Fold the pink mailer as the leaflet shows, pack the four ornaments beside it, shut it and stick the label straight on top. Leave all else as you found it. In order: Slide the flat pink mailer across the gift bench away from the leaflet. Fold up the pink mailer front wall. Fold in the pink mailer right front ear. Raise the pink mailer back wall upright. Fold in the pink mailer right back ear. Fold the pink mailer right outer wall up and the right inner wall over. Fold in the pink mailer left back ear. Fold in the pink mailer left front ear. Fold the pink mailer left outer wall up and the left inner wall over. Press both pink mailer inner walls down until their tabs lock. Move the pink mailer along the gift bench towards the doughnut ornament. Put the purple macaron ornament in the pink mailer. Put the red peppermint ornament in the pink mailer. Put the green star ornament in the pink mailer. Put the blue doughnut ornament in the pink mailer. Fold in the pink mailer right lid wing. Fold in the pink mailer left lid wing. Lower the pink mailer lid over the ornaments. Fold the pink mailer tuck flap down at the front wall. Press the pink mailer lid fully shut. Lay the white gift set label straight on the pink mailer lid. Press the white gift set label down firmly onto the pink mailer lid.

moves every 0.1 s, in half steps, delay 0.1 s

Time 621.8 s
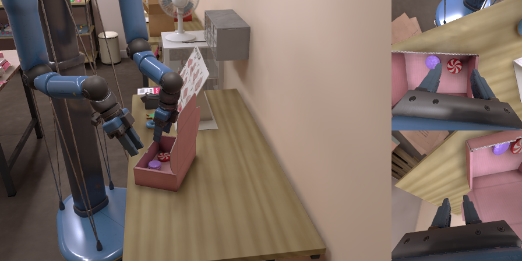C529 R449658489548587487527500596030e358616545 L462678546478597510540500592064e437614610

hold
B499499503
B497493511
B495485522
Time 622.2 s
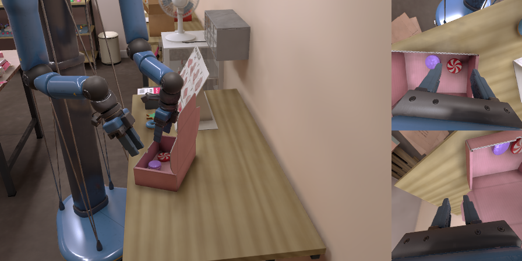C529 R450658489548587487526500596030e358616545 L462678546478597510539499592064e437614610

B492477534
L495498497500500500500 B489470544
B487464552
B486461558
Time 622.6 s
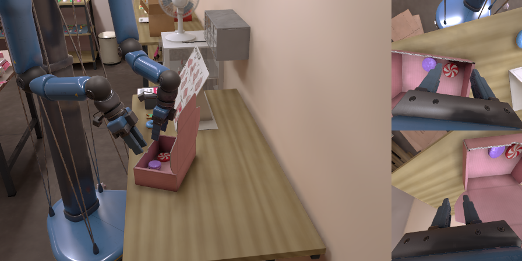C529 R452658492549587493515500599030e355616538 L457678550477597507528500596064e427614611

B486458564
B486457565
B486456565
B486458563
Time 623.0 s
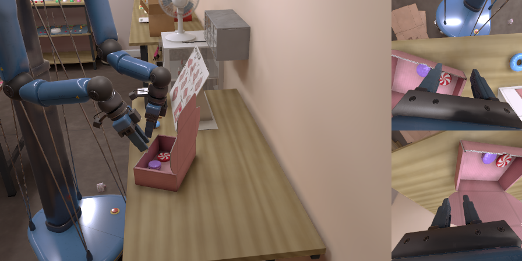C529 R455658497550587503495500600030e351616523 L449678555476597502509500600064e408614609

R500500500 B487461559
B488465552
B490471544
B492478535
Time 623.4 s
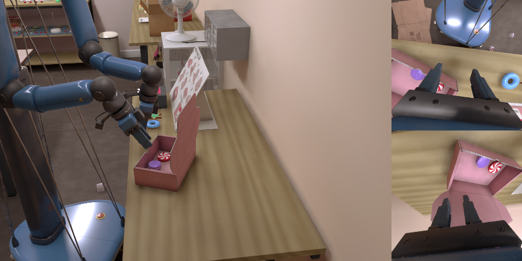C529 R456658501549587511478500598030e350616509 L440678557476597498491500600064e390614603

B494485524
B497492512
hold
hold
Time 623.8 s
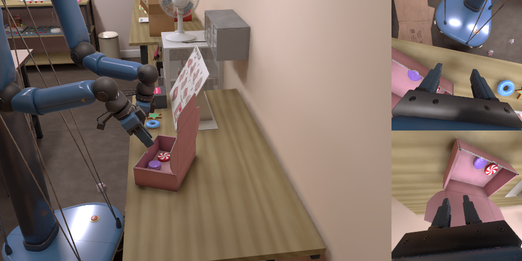C529 R457658503548587514472500596030e350616503 L438678558476597497485500599064e383614600

hold
hold
hold
hold
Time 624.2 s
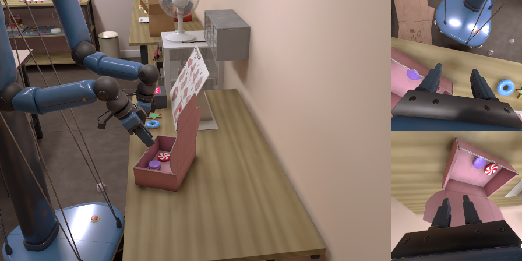C529 R458658504548587514472500596030e350616503 L438678558476597497485500599064e383614600

R500504498 L500504500
R500518500e500518500 L500518500e500518500
R500534502e500536500 L500534500e500536500
R500546502e500544500 L500546502e500544500
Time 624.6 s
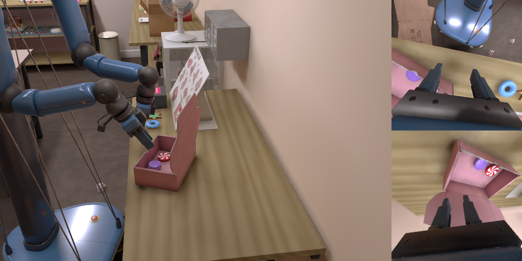C529 R457661503548587514472500596030e350617503 L438681558476597497485500599064e383615600

R500550500e500542500 L500550500e500542500
R500546500e500540500 L500548500e500540500
R500538500e500540500 L500538500e500540500
R500536500e500540500 L500536500e500540500
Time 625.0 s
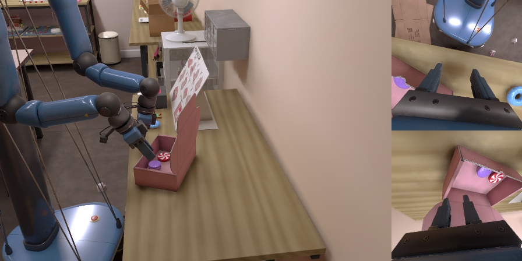C529 R457671503548587514472500596030e350627503 L438690558476597497485500599064e383624600

R500532500e500540500 L498532500e498540500
R500518500e502532500 L498518500e498532500
hold
hold
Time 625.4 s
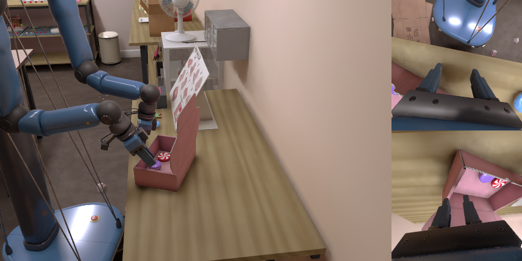C529 R458677503548587514472500596030e350635503 L438697558476597497485500599064e383633600

L500500500
hold
L500500500500500500521
R501498484500510500500 L503500526502496498500
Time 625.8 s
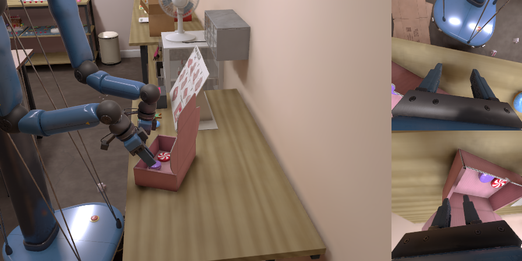C529 R457677503548587514472500596030e350635503 L438697558476597497485500599064e383633600

R502494459500524500500 L505496566502488491500
R501492445500532500500 L506494593504482489500
R501490443500536500500 L505494599506482489500
R503490440500536500500 L505494599506482487500
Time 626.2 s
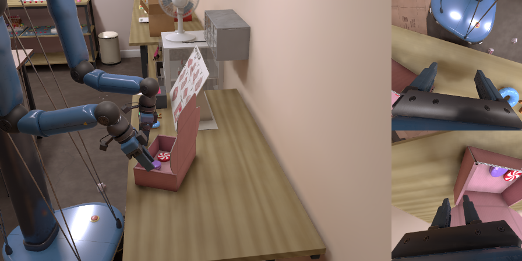C529 R458676494550587505490499600030e350635503 L439696573482598497476499597085e377634605

R505492440498536500500 L507494598506482487500
R505494440498536500500 L507494598508482488500
R505492440500536500500 L507494598508480488500
R504492456500526500500 L507494598506480487500
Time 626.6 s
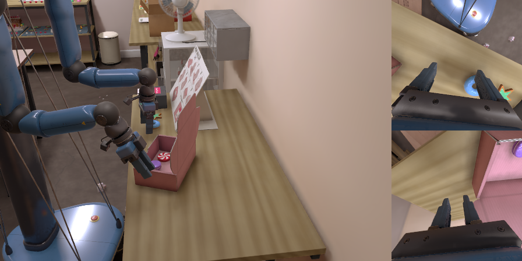C529 R459674482549587493515500599030e352635503 L440695592491600498464498593085e368635609

R500496482 L505496599506482487500
L507494598508482488500
L507494598508482488500
L507494598506482487500
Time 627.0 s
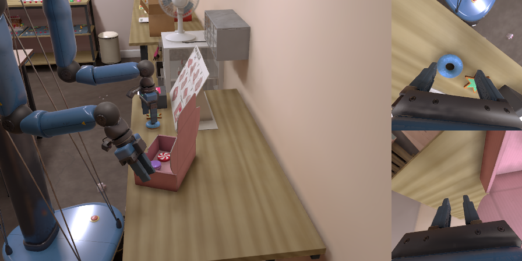C529 R459673477548587487526500597030e354635503 L442693614500600502450499587085e362635610

L507494598506482489500
L504496573506486491500
R500500500500502500500 L502498532
hold
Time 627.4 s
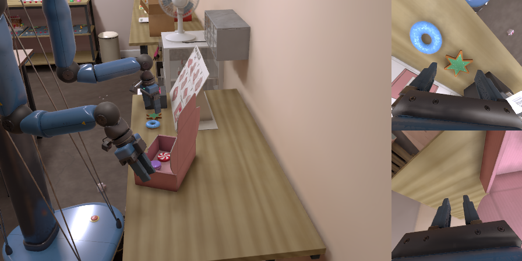C529 R459673477548587487526500597030e354635503 L443692633508599506440500580085e361635609

hold
hold
hold
hold
R502500500 L502502500
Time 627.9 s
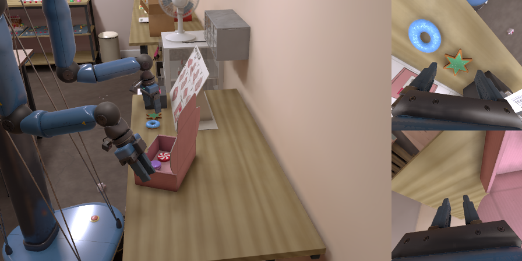C529 R459673477548587487527500596030e354635503 L443692634509599507439500580085e361635608

hold
R502502500 L502500500
hold
hold
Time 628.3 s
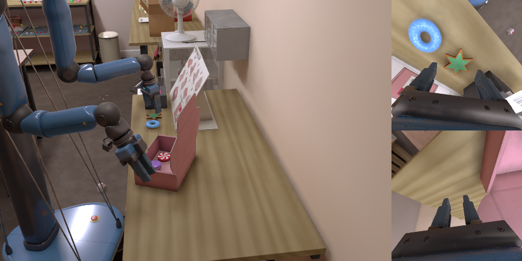C529 R459674477548587487527500596030e354635502 L444692634509599507439500580085e361635609

L500520502498500500497
L503540506
L503548506
L503544504
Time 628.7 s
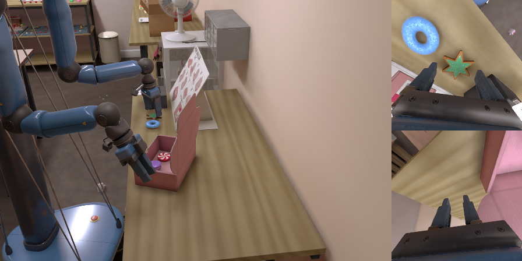C529 R459674477548587487527500596030e354635502 L444697634508599506439500580085e362635609

L500528502500500500497
hold
L500502500500500500497
hold
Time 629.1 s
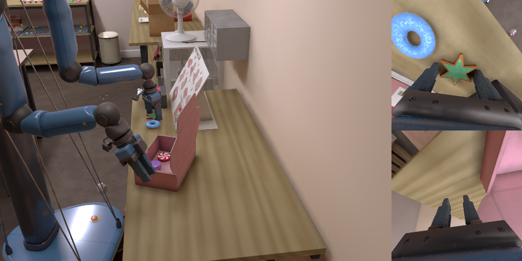C529 R459674476548587487527500596030e354635502 L444703635508600506439500580075e363635609

L500502500500500500497
hold
L500502500500500500497
hold
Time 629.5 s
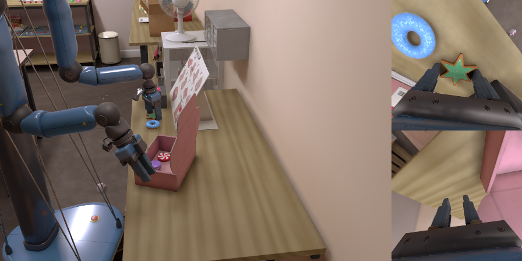C529 R459674477548587487527500596030e354635502 L444703635508600506439500580073e364635609

L500502500500500500497
hold
L500502500500500500497
hold
L500502500500500500497
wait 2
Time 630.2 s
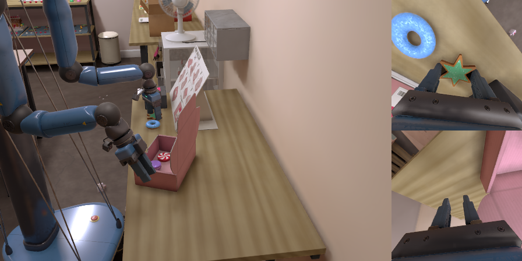C529 R459674477548587487527500596030e354635502 L444703635508600506439500580064e364635609

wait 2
L501464485500504500500
L506430466500510500500
L510434439500518498500
L514454414500524500500
